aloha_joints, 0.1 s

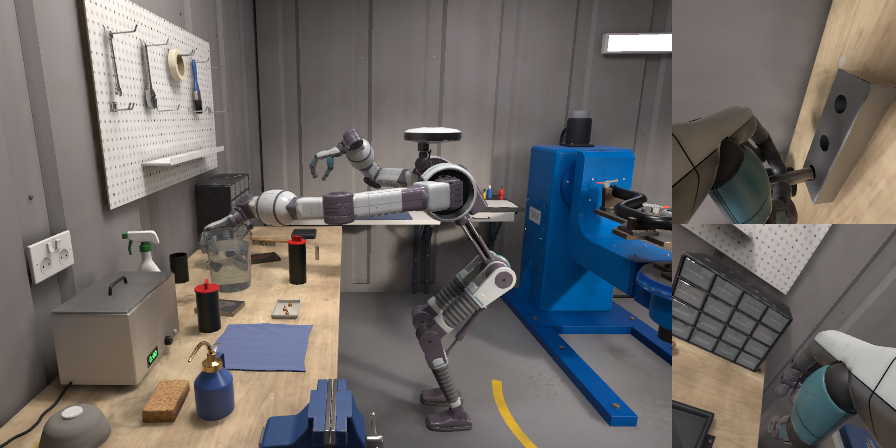R joints 108 60 -42 133 55 -105 63, 642 -273 1172, 26 -6 -96, 95 -17 27, 26, tips 22 35 154, 30 81 155, 6 81 154. L joints 120 30 -94 63 30 -76 29, 1029 354 946, 4 74 -67, -100 0 -6, 2, tips 24 -41 133, 27 -70 136, 9 -56 78. Torso joints 359. Base. Camera 452 2060 1472, 5 -97 -23, -100 -4 -1
[2.098, 0.520, -1.634, 1.108, 0.529, -1.330, 0.513, 0.02, 0.024, -0.041, 0.133, 0.027, -0.070, 0.136, 0.009, -0.056, 0.078, 1.884, 1.051, -0.738, 2.320, 0.965, -1.835, 1.092, 0.22, 0.022, 0.035, 0.154, 0.030, 0.081, 0.155, 0.006, 0.081, 0.154, 0.359, 0.000, 0.000, 0.000]

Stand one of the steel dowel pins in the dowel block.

[2.097, 0.507, -1.657, 1.106, 0.493, -1.347, 0.513, 0.00, 0.026, -0.051, 0.129, 0.029, -0.061, 0.130, 0.009, -0.056, 0.078, 1.884, 1.052, -0.738, 2.320, 0.965, -1.834, 1.092, 0.22, 0.022, 0.036, 0.153, 0.030, 0.082, 0.155, 0.006, 0.082, 0.155, 0.359, 0.000, 0.000, 0.000]
